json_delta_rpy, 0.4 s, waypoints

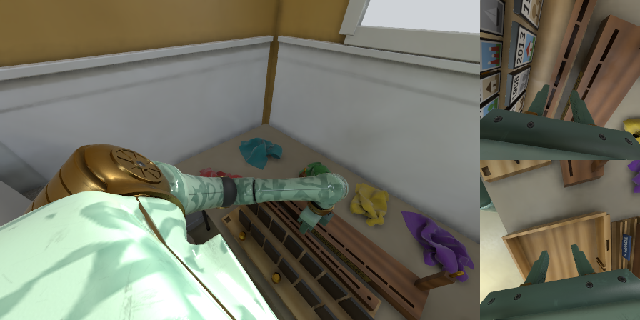R 455 -337 963, 1 0 -100, 100 2 1, 44. L 455 139 846, -1 0 -100, 100 9 -1, 41. Base. Camera 107 65 1406, 45 58 -68, 79 -61 0

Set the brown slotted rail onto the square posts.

{"right": {"position": {"x": -0.6, "y": -1.3, "z": -0.3}, "rotation": {"roll": -0.2, "pitch": 0.1, "yaw": 0.2}}, "left": {"position": {"x": -9.2, "y": -9.1, "z": -13.4}, "rotation": {"roll": -0.3, "pitch": -0.4, "yaw": -6.0}}, "base": {"forward": 0.3, "left": 0.3, "turn_left": 0.0}}
